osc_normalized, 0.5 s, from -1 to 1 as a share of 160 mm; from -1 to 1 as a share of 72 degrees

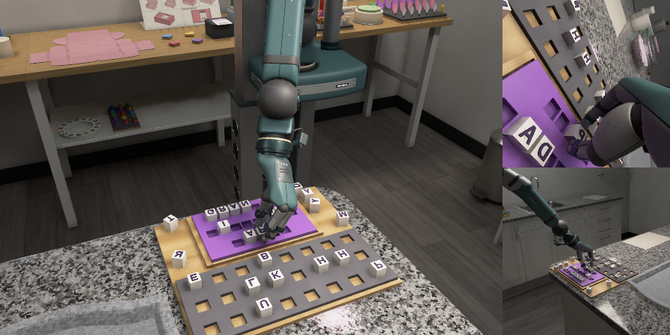R 579 -277 40, -5 -39 -92, 100 5 -7, 9, tips 15 29 125, 15 62 126, 7 44 68. Base. Camera 1143 -484 561, -80 26 -54, 31 95 0

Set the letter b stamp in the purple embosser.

[-0.001, 0.002, 0.004, 0.000, 0.000, 0.000, 0.69, -0.001, -0.010, 0.001, 0.003, 0.022, 0.000, 0.000, 0.000, 0.023, 0.000, 0.000, 0.000]
